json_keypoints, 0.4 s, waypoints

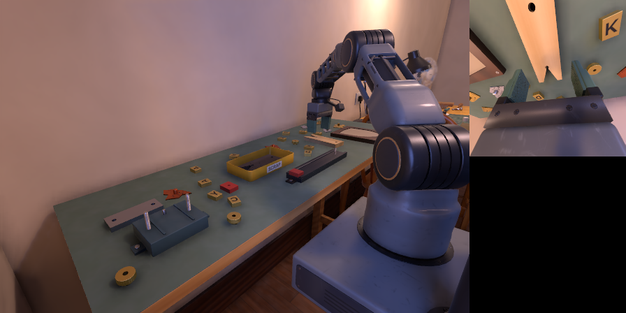R 484 -398 60, -1 1 -100, 12 99 1, 76. Base. Camera -29 500 316, 71 -61 -35, -66 -75 -5
{"arm": {"points": [485.0, -399.6, 179.5, 478.1, -445.6, 59.0, 489.7, -350.5, 60.1]}, "base": [0.0, 0.0, 0.000]}

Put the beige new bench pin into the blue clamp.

{"arm": {"points": [488.0, -401.4, 133.2, 482.4, -447.9, 12.8, 492.1, -352.7, 13.6]}}
